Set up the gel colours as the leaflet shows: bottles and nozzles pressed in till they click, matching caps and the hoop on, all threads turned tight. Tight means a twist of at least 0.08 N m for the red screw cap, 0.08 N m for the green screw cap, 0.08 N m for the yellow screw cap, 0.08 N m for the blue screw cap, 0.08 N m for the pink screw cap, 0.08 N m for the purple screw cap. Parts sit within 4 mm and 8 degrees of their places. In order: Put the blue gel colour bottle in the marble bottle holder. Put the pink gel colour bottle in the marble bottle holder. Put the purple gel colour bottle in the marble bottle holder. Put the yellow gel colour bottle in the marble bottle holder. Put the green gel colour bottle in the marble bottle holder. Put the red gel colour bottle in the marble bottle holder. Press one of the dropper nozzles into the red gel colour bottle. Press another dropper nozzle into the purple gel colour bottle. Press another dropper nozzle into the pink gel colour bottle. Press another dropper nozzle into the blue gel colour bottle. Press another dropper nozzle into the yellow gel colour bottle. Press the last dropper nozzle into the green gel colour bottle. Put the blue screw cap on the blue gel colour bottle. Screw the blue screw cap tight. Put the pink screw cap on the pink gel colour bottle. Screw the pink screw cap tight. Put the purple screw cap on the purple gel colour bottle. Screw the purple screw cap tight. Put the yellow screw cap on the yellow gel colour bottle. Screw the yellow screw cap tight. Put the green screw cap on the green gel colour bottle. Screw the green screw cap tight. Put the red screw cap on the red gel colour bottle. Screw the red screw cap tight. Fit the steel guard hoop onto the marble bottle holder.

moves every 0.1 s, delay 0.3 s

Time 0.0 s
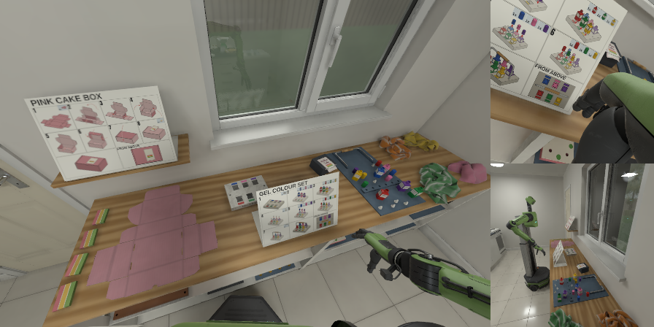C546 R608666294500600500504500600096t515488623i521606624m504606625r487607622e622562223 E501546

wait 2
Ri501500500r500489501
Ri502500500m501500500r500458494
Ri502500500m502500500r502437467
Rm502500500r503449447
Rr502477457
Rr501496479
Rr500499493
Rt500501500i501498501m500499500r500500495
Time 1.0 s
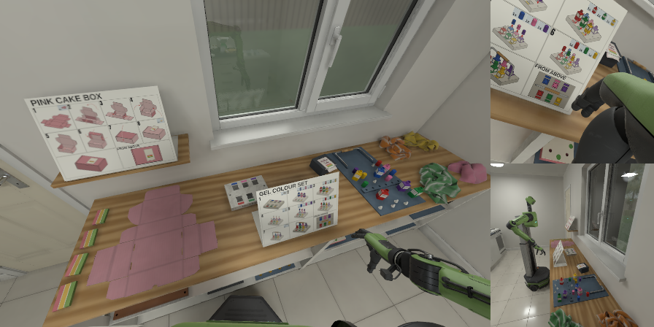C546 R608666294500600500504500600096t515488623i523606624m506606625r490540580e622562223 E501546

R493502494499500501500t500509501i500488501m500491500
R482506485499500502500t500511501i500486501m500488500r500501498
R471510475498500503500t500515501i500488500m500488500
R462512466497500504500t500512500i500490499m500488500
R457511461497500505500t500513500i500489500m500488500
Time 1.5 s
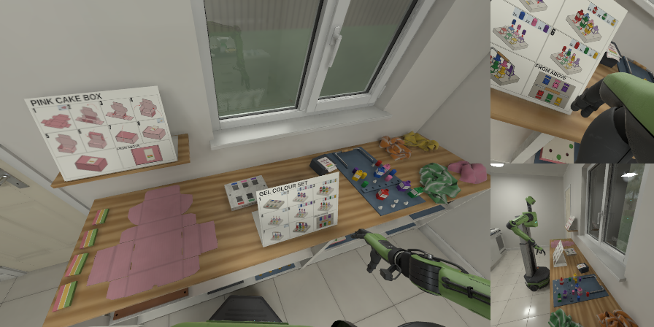C546 R606666292499600499504501600091t515493624i523597626m506601625r490540566e622563221 E501546

R456509460497500506500t500507500i500495500m500489500
R462506464496500506500t500506500i500495500m500495500
R470504470497500505500t500501500i500499500m501500500
R482502481498500504500t500510499i500494499m500497499r500500499
R492501491t500501500i500499500m500498500r500500501
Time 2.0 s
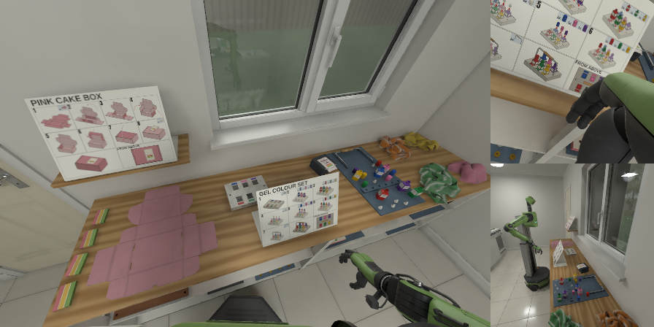C546 R586672274491599495504506600057t515511624i523583625m506583625r490540566e616572205 E501546

Rt500508499i500495500m500494499r500500499
Rt500497500i500502500m500500501r500500501
Ri500502500m500501500
R500496500e501496502
R500489500e501489501
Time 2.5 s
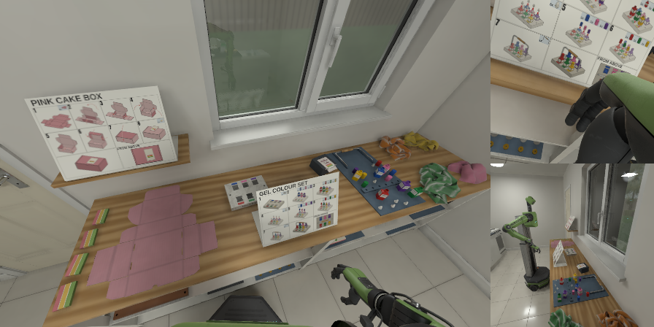C546 R579672268486599493503508600045t515517624i523578625m506578625r490540566e614573201 E501546

R500482500e500481501
R500478500e501477501
R500479499e500479500
R500485499e500485499
Re500494500
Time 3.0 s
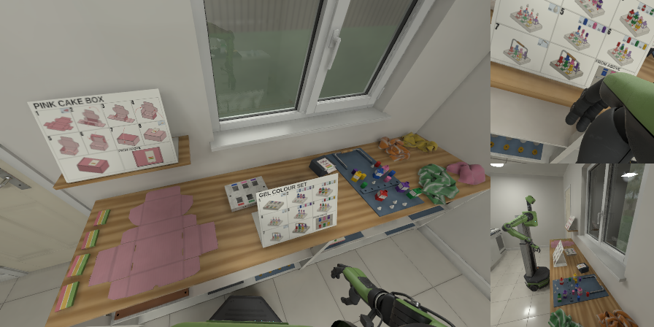C546 R579672268486599492503508600051t515514624i523580625m506580625r490540566e615572201 E501546

hold
hold
hold
hold
B500500501
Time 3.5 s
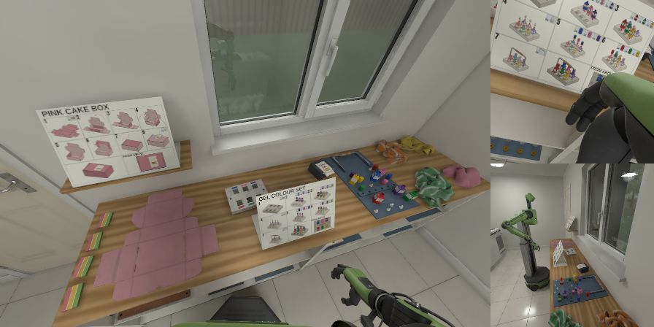C546 R579673267486599492503508600051t515514624i523580625m506580625r490540566e615573201 E501546

B500500504
B500500510
B499500517
B499500524
B499500530
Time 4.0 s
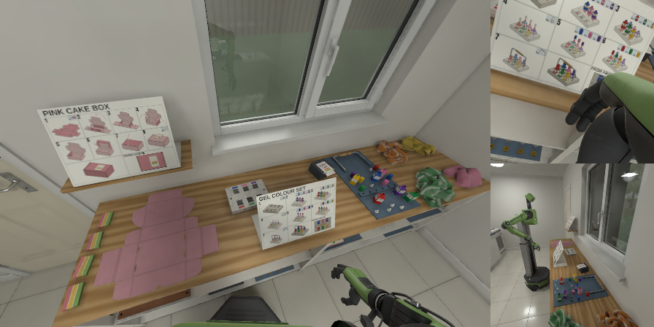C546 R579672268486599492503508600051t515514624i523580625m506580625r490540566e615573201 E501546

B499500535
B498500541
B498500546
B498500552
R499499501 B498500556
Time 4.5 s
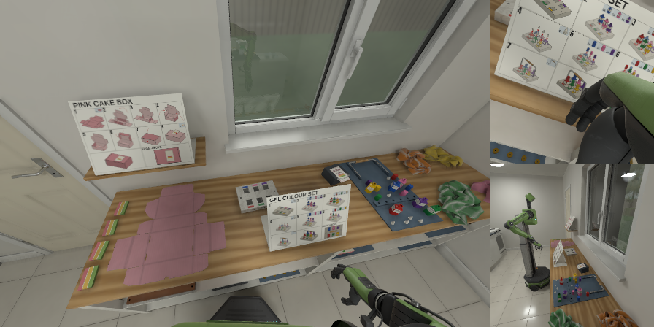C546 R579672268486599492503508600051t515514624i523580625m506580625r490540566e615573201 E501546

B498500561
B498500566
B497500570
B497500574
B497500577
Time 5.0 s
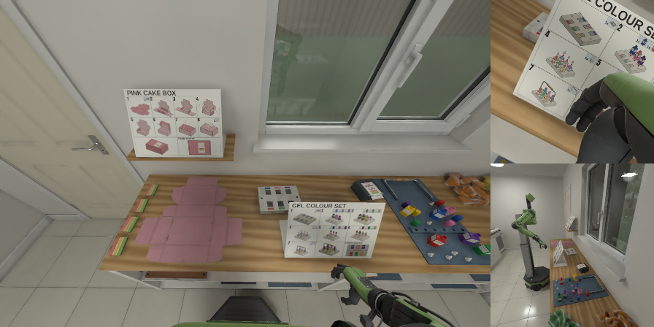C546 R579672268486599492503508600051t515514624i523580625m506580625r490540566e615573201 E501546

B497500581
B497500583
B497500586
B496500587
B496500589
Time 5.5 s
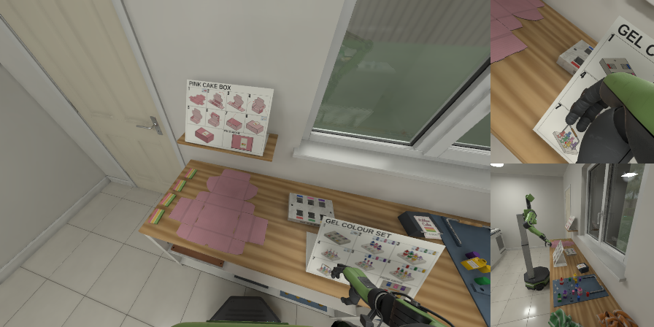C546 R579672268486599492503508600051t515514624i523580625m506580625r490540566e615573201 E501546

B497500589
B497500590
B496500590
B496500591
B497500590
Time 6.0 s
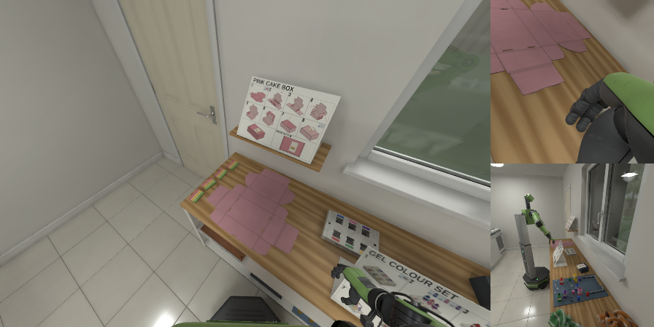C546 R579672268486599492503508600051t515514624i523580625m506580625r490540567e615573201 E501546

B497500588
B496500586
B496500584
B497500582
B497500579
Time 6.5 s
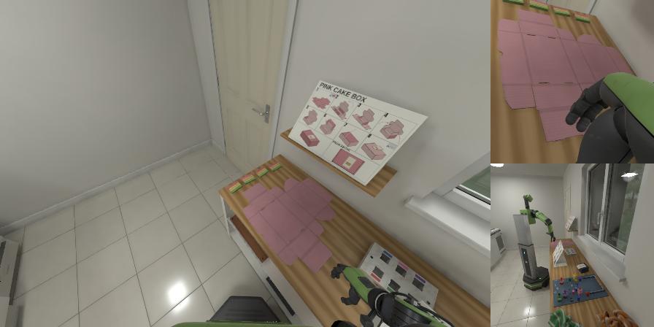C546 R579672268486599492503508600051t515514624i523580625m506580625r490540567e615573201 E501546

B497500575
B497500571
B498500568
B497500563
B497500558
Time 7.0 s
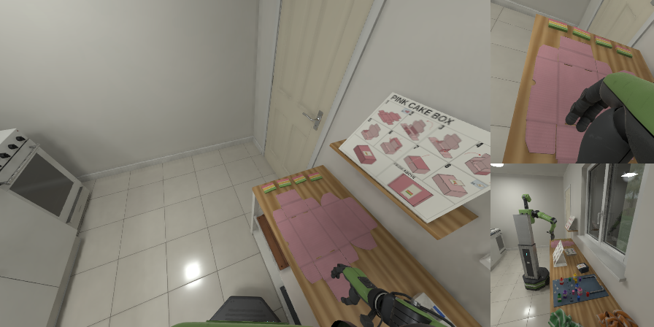C546 R579672268486599492503508600051t515514624i523580625m506580625r490540567e615573201 E501546

B498500553
B499500548
R500500500 B498500543
B498500536
B499500531
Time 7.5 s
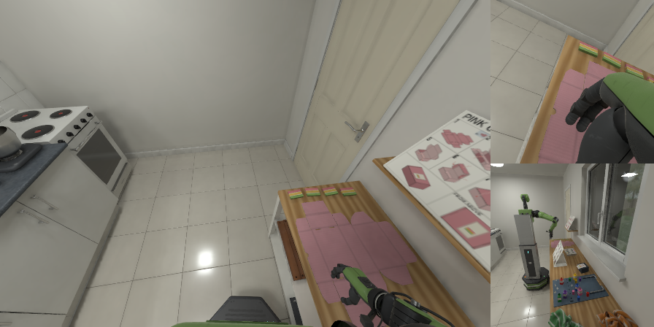C546 R579672268486599492503508600051t515514624i523580625m506580625r490540567e615573201 E501546

R500500499 B499500525
B499500519
B499500512
R500500499 B500500506
B499500501
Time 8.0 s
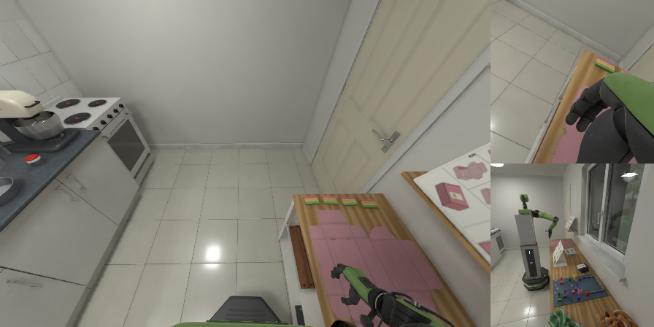C546 R579672268486599492503508600051t515514624i523580625m506580625r490540567e615573201 E501546

B496500500
R500500500 B491500499
B486500500
B482500500
B478500501
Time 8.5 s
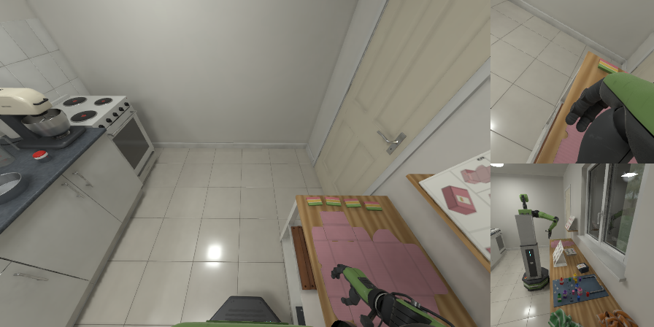C546 R579673267486599492503508600051t515514624i523580625m506580625r490540567e615573200 E501546

B474500501
B469500501
B465500501
B461500501
B458500500
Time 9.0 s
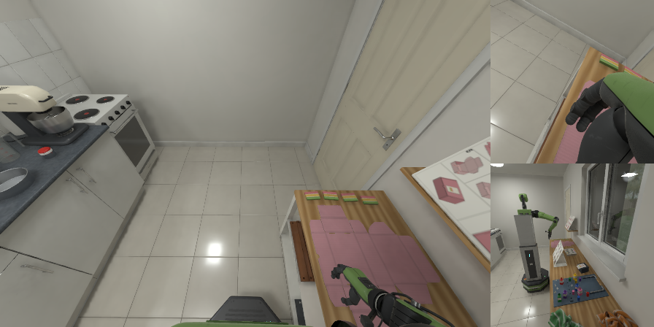C546 R579673267486599492503508600051t515514624i523580625m506580625r490540567e615573200 E501546

B454500500
B451500500
B447500500
B444500500
B440500500
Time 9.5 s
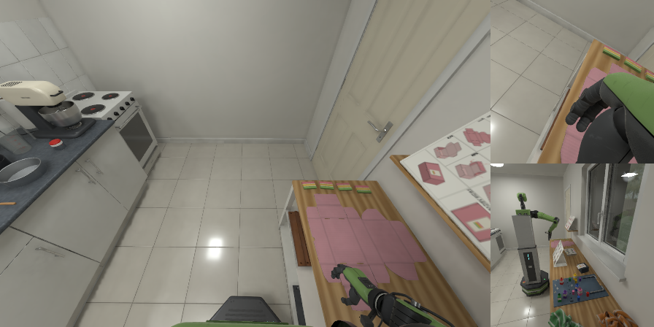C546 R579673267486599492503508600051t515514624i523580625m506580625r490540567e615573201 E501546

B438500500
B435500500
B433500500
B430500500
B428500500
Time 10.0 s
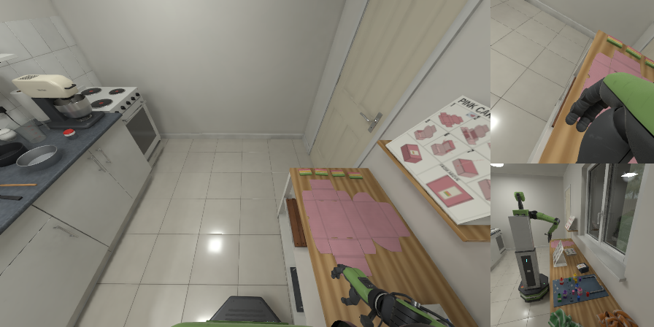C546 R579672268486599492503508600051t515514624i523580625m506580625r490540567e615573201 E501546

B426500500
B425500500
B423500500
B423500500
B421500500
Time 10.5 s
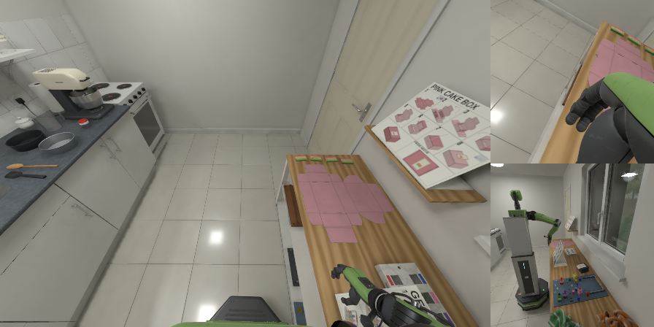C546 R579673268486599492503508600051t515514624i523580625m506580625r490540567e615573201 E501546

B421500500
B420500500
B420500500
B420500500
B421500500
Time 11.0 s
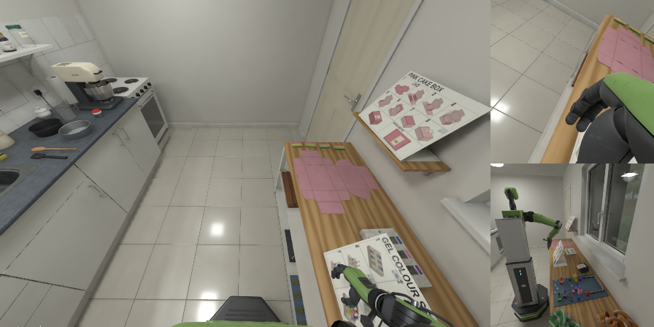C546 R579672268486599492503508600051t515514624i523580625m506580625r490540567e615573201 E501546

B421500500
B422500500
B423500500
B425500500
B425500499
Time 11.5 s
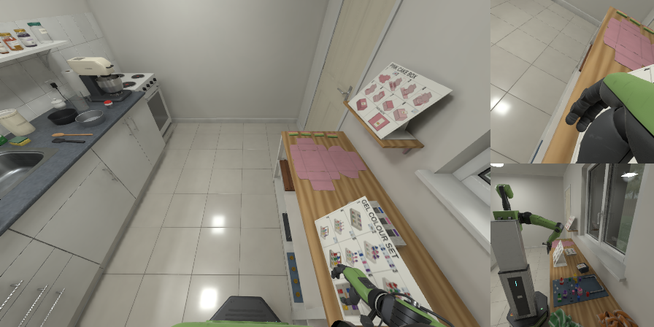C546 R579673268486599492503508600051t515514624i523580625m506580625r490540567e615573201 E501546

B427500499
B429500500
B432500500
B435500500
B437500500
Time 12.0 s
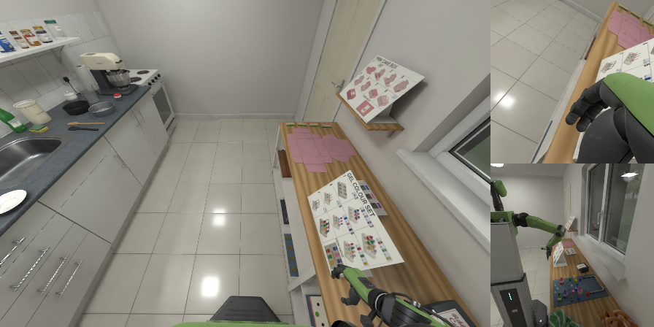C546 R579672268486599493503508600051t515514624i523580625m506580625r490540567e615573201 E501546

B440500500
B442500500
B445500500
B449500500
B453500500
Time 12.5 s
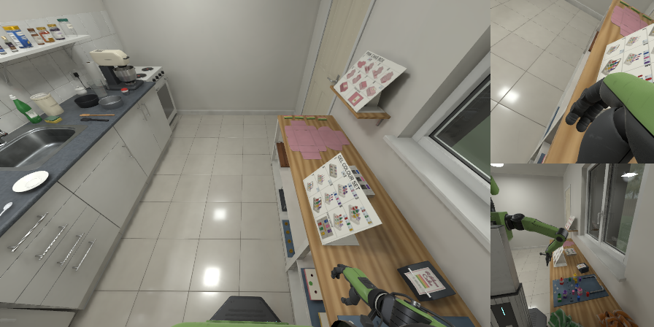C546 R579673268486599492503508600051t515514624i523580625m506580625r490540567e615573201 E501546

B456500500
B460500500
B464500500
B468500500
B472500500
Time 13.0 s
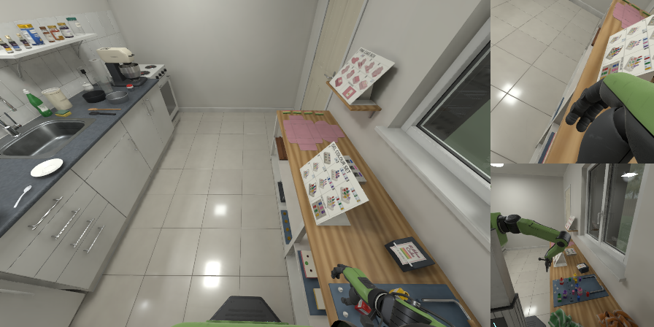C546 R579672268486599493503508600051t515514624i523580625m506580625r490540567e615573201 E501546

B476500500
B481500500
B485500500
B489500500
B493500499
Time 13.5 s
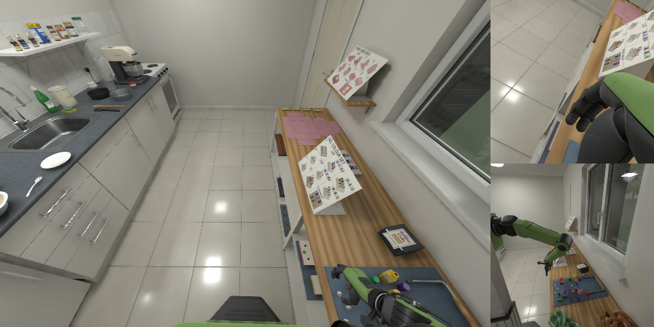C546 R579672268486599493503508600051t515514624i523580625m506580625r490540567e615573201 E501546

hold
hold
hold
E497500
E481503
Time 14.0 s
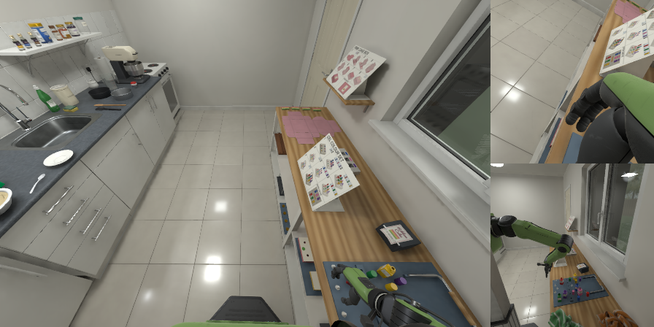C546 R579672268486599493503508600051t515514624i523580625m506580625r490540567e615573201 E501546

E453506
E419511
E387515
E362519
E347521
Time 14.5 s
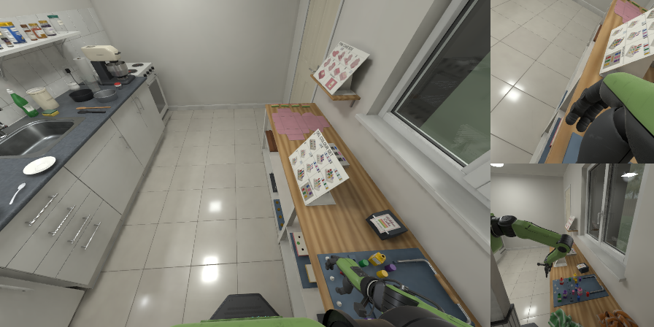C547 R572672280488599491489508599051t515514624i523580625m506580625r490540567e617573219 E493547

E343522
E351520
E370518
E398514
E434509
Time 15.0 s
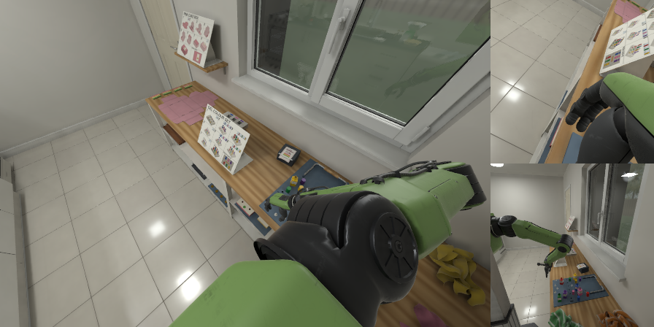C553 R515670320498599485423508564051t515514624i523580625m506580625r490540567e590571307 E449553

hold
hold
hold
hold
hold
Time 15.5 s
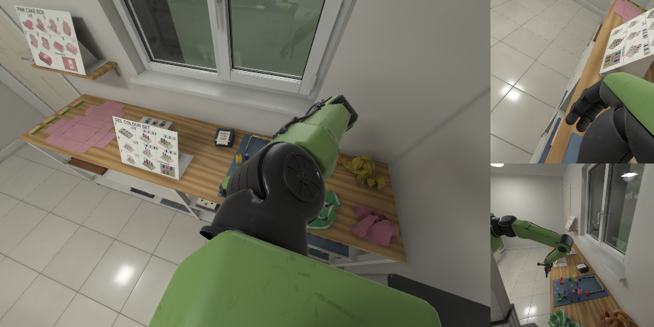C556 R482669322503599485406508532051t515514624i523580625m506580625r490540567e556570336 E428556

hold
R505508512501504499500
R511516526503508497500
R518522539503512496500
R523525547504515496500
R528526552504517496500
R530523553503517497500
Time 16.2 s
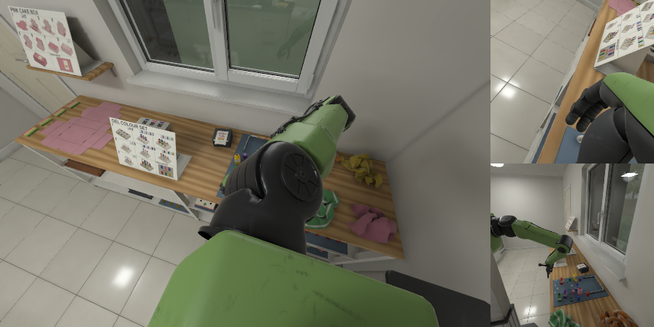C556 R485673329505599487408510539051t515514624i523580625m506580625r490540567e556571336 E428556

R532520553503516498500
R533517553504516498500
R535515553504517499500
R536512551504517500500
R535510546504516500500
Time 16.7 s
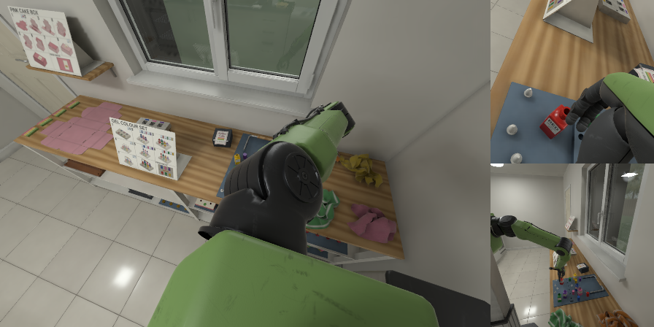C556 R501685355507599490424512564051t515514624i523580625m506580625r490540567e557575333 E428556

R531508539504513500500
R525506528503510500500
R517504518502507500500
R508502510502504500500
hold
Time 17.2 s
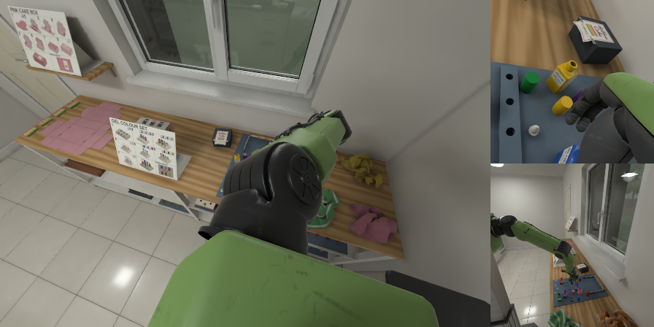C556 R519690379505600494444508583052t515514624i523580625m506580625r490540567e557580331 E428556

hold
hold
hold
R500509500502499500500
R501518501504498499500
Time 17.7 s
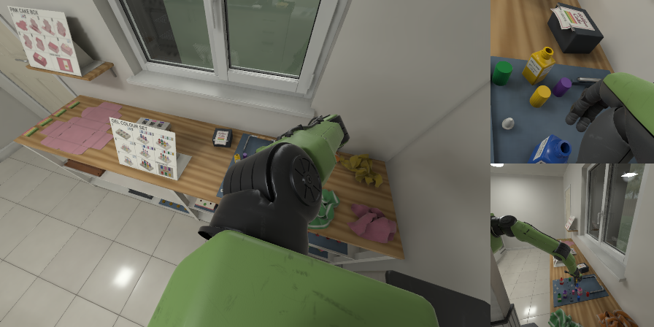C556 R522691382505600495448506585052t515514624i523580625m506580625r490540567e556581331 E428556

R501524501505498500500
R500525501504499501500t500503500i500496500m500496500
R499521500503500501500t500505500i500498500m500498500r500500499
R499515499t501518498i500492500m500493499r500500497
R499507500t500504500i500498500m500498500r500500499
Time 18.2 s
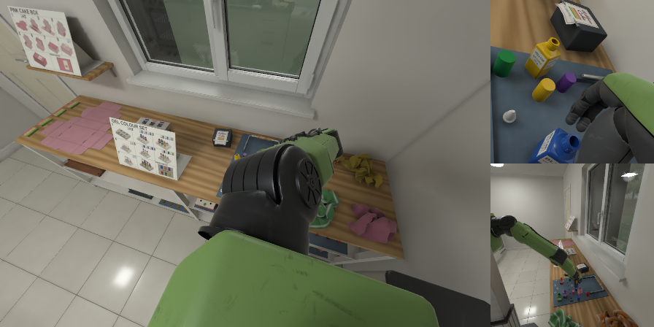C556 R522700383505600501446502584051t515514624i523580625m506580625r490540567e554593324 E428556

Rt501513498i500492499m500492499r500500498
R500500500t499492501i500502500m500501501r500500502
Rt500499501i500497501m500498501
Rt500504500i500497500m500498500r500500501
Rt502525493i499488497m500488496r500500498
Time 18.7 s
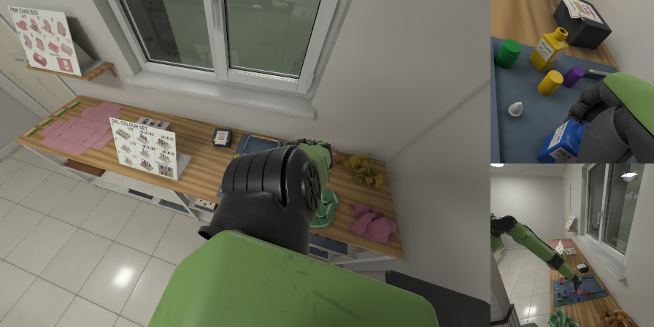C556 R522704383504600503447500585032t516526623i523573625m506573625r490540564e552597322 E428556

Rt504540484i498479494m499480493r500500497
Rt505541481i498478493m499479492r500500497
Rt505539482i498478493m499479492r500500497
Rt504538483i498479494r500500497
Rt504534485i498481494m499482493r500500497
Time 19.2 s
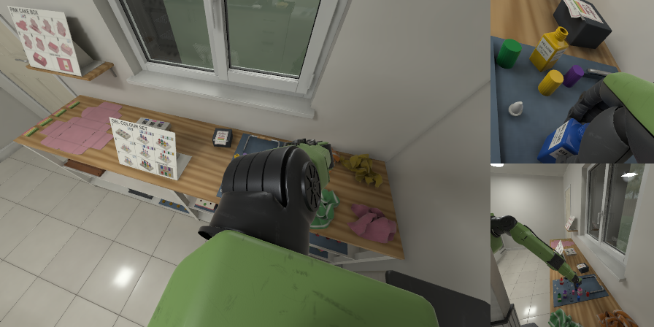C556 R522704383504600503447500585028t515528624i524570625m506570625r490540563e552597322 E428556

Rt503530488i498484496m499485495r500501497
R500498500t502524492i498488497m500488496r500501497
R500491501t502519494i499490498m500490497r500501497
R500482501498500499500t501517495i499491498m500491497r500501498
R500470502497500498500t501515496m500492498
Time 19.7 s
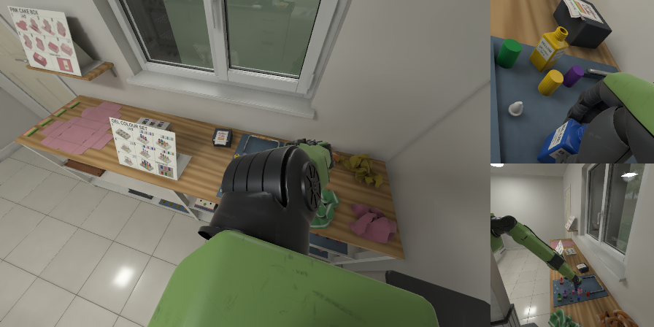C556 R522703383504600503447500585028t515527624i524571625m506571625r490541558e552597322 E428556

R502462504495501498500r500501499
R509462514495506499500t501519494i499490498m500491497r500501499
R519468524495511500500t502522493i499489497m499489496
R533475529495515502500t502523492i499488497
R546480528495518503500t502525492i498486497m499487496
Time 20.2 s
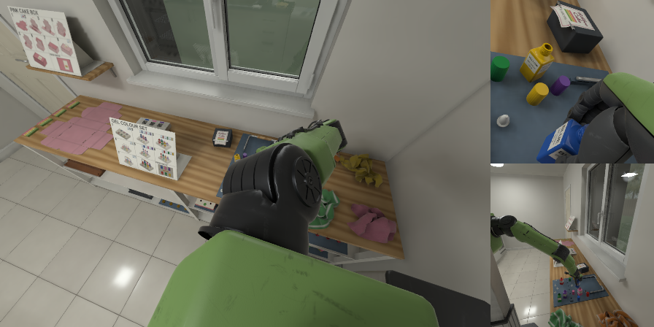C556 R524689385507600496450506586029t515526624i524570625m507571625r490543556e556579332 E428556

R556486520496519503500t503526491
R560489511496519502500
R561491504497518501500
R561490500497517501500t502524492i499488497m500488496
R561489497497517501500t502522493m500489496
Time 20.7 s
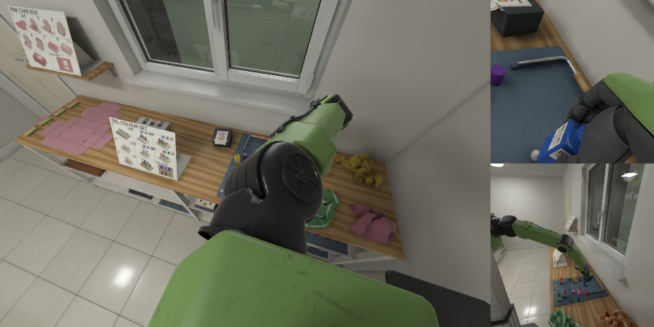C556 R547679396500599487477513597028t515527624i523570625m506570625r490543556e556570336 E428556

R560487495498517500500t502521494i499489497
R559486494499517500500t502520494m499490497
R554484495500516501500i499490497
R545483497501514501500t501519494m500491497
R533485499501511501500t501520494i499490498
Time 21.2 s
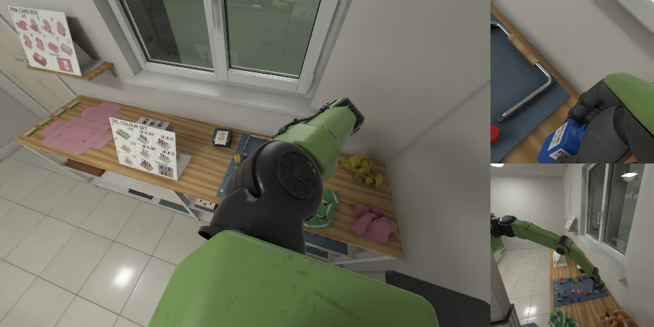C556 R578673394494598484507517598028t515526624i523570625m506570625r490543556e561570331 E428556

R518491499501507501500t502521494i499489498m500490497
Rt502523493i499488497m499489496
hold
Rt502522493
hold
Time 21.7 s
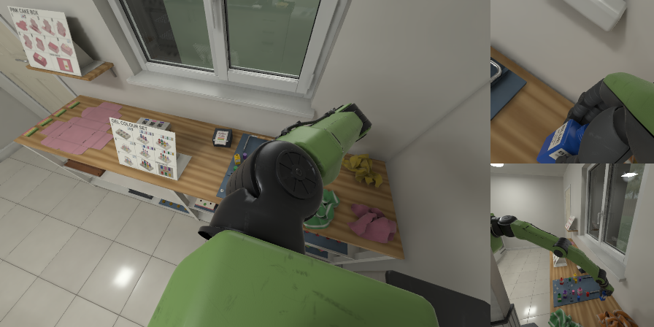C556 R593668393488598486523516596028t515527624i524570625m506570625r490543556e564571329 E428556

B502500500
B506500501
B510500501
B515500500
R499499500 B519500500
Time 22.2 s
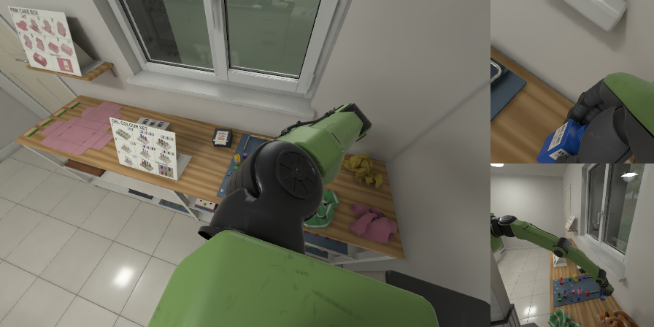C556 R592668394489598486523516596028t515526624i524570625m506570625r490543556e563571329 E428556

B524500500
B528500500
B533500500
B536500500
B540500501
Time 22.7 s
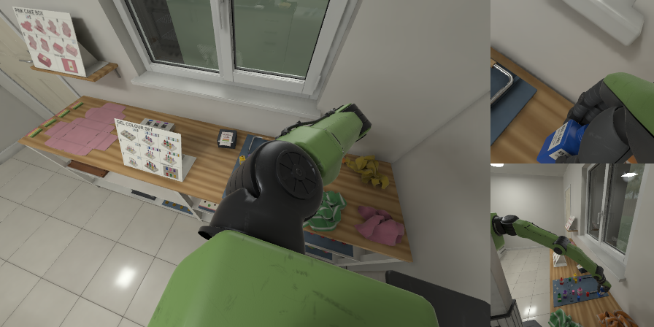C556 R592668394489598486523516596028t515526624i524570625m506570625r490543556e563572329 E428556

B544500501
B549500501
B552500500
B555500500
B558500500
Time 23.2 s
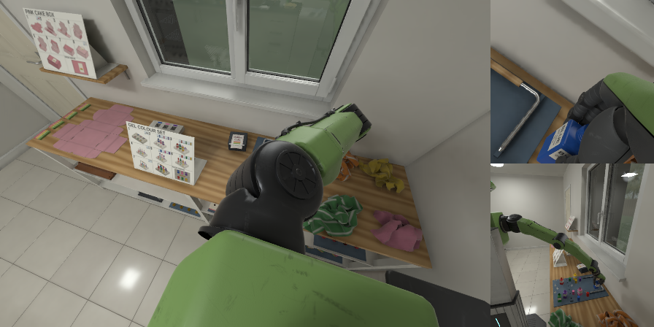C556 R592668394489598486523516596028t515526624i524570625m506570625r490543556e563572329 E428556

B561500501
B563500501
B566500501
B569500501
B571500501
